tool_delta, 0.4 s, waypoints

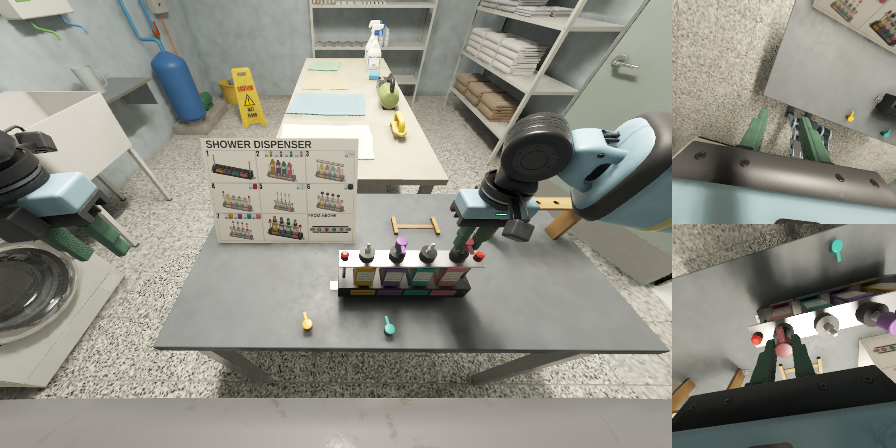R 264 361 274, 0 100 0, -100 0 2, 21. L -358 279 199, 1 100 1, 99 -1 16, 42. Base. Head 0 48. Camera 1334, 0 74 67, 100 0 0

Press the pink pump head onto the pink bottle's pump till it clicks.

R500500498500500500514 L500500500 B500500500
